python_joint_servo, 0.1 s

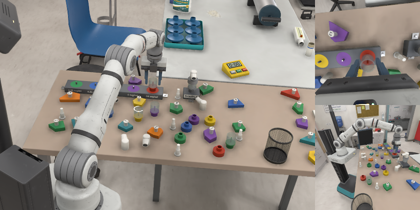R joints -12 53 54 0 72 -16, 754 153 74, 1 0 -100, 48 -88 0, 49. Torso joints 555. Base. Camera -646 -695 1109, 70 41 -58, 54 -84 5
arm.servo_j([-0.217, 0.932, 0.949, 0.003, 1.249, -0.288])
arm.gripper.move(0.049)
torso.move(0.555)
base.move(0.000, 0.000, 0.000)

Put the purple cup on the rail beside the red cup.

arm.servo_j([-0.216, 0.914, 0.928, 0.003, 1.288, -0.288])
